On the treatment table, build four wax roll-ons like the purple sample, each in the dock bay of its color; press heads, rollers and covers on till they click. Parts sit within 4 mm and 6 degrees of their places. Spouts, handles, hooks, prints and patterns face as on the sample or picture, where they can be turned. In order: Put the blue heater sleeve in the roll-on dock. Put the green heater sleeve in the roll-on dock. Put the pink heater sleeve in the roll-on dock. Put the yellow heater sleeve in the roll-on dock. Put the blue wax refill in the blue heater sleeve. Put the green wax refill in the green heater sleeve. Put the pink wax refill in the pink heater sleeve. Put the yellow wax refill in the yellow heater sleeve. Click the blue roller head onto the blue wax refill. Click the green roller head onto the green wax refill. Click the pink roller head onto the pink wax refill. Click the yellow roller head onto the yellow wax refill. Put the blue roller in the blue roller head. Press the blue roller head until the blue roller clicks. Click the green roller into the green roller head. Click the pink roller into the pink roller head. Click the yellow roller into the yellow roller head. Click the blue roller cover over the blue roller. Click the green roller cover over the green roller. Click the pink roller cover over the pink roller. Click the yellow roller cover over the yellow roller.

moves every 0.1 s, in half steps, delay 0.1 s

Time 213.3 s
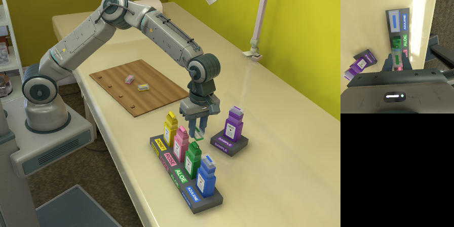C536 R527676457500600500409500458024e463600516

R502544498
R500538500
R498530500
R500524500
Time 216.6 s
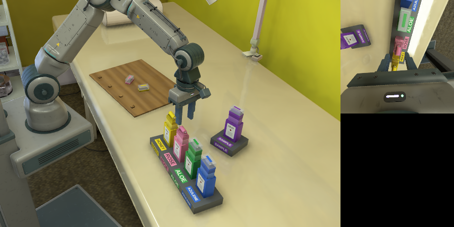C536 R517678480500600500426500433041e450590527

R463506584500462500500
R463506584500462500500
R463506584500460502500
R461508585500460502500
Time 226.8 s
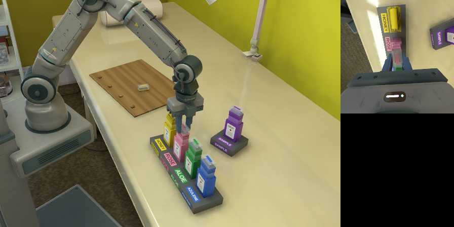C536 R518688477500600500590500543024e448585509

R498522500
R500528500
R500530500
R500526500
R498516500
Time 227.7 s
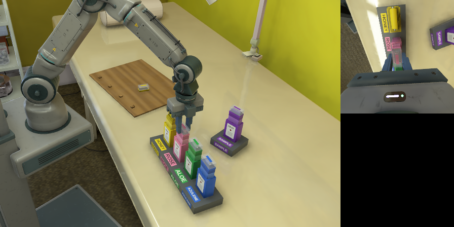C536 R518688477500600500590500543024e448586509

R498502500500500500510
hold
hold
hold
R500486500
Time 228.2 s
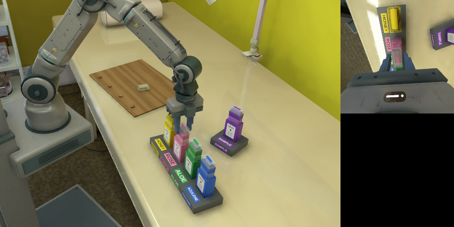C536 R517688477500600500590500543034e448585509

R500462500e487490507
R500454500
R500468502
R500486500
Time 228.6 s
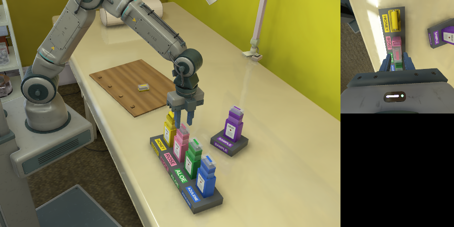C536 R517682477500600500590500543034e446584510

hold
hold
R500500500500500500476
hold
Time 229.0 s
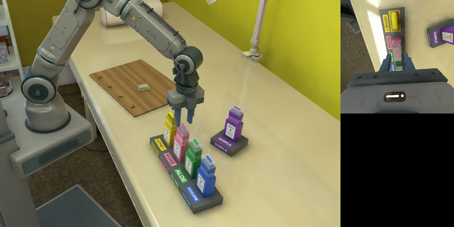C536 R517680477500600500590500543034e445583510

hold
hold
R500502500
R500512500
R500524500
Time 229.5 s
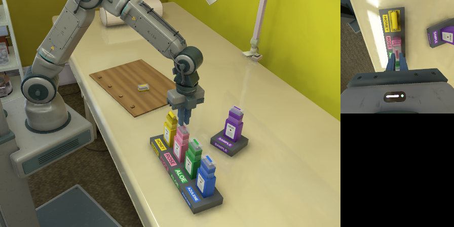C536 R517680477500600500590500543010e445583510

R500530500
R500528500
R500534500
R500540500
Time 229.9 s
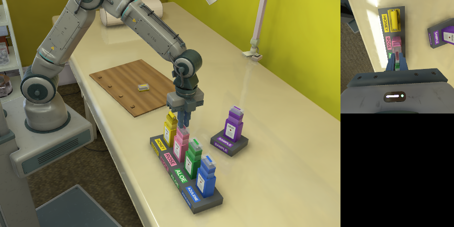C536 R517683477501600500590499543010e446584510

R500540500
R500536500
R500520500
R500500500
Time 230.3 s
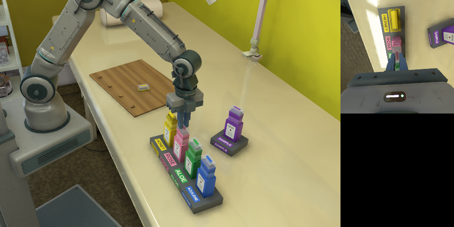C536 R517683477501600500590499543010e446584510

R500490500
R500482500
R500482502
hold
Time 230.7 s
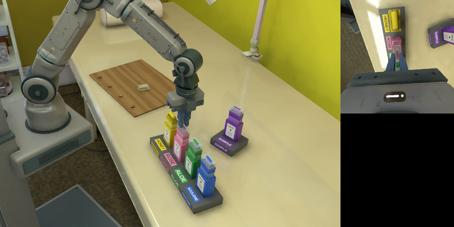C536 R517681477500600500590500543010e445584509

hold
hold
R495482511500504500531
R489468527500508500500
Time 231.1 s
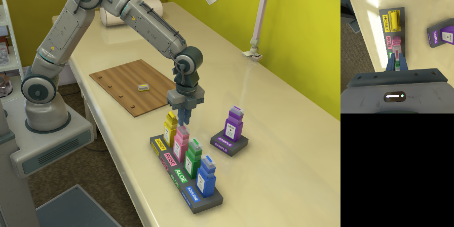C536 R517680477500600500590500543010e445583510

R478470557500518500500
R471488582500526500500
R470500594500532500500
R468506592500536500500
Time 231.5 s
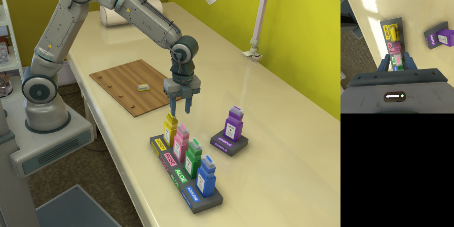C536 R514675487500600500595500532041e438579514

R468508590500538500500e466490536
R469508590500540500500
R470510592500538500500
R469512588502538500500
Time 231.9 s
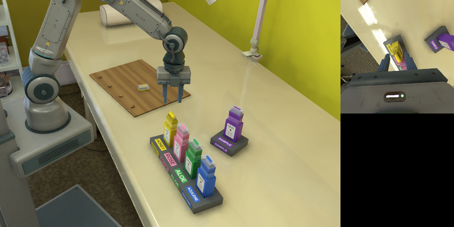C536 R507677506500600499600500506041e430577521

R467516588502538502500
R469518590500538502500
R469520590500538500500
R468522590500538500500
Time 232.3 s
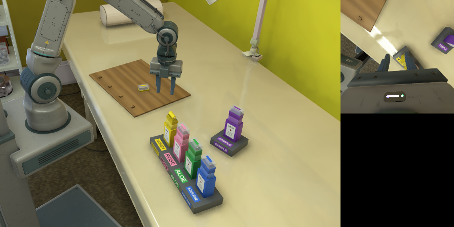C536 R501680525500600500598500479041e425576526

R467526588502540500500
R468530590502540500500
R469534590500538500500
R469536590500538500500e492514553
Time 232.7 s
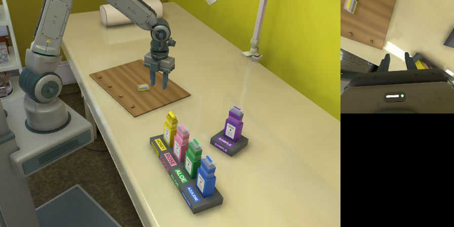C536 R494685543500600500588500452041e422576532

R469540590502538500500e492518557
R467542588502538500500
R467544588500538500500
R469546590500538500500
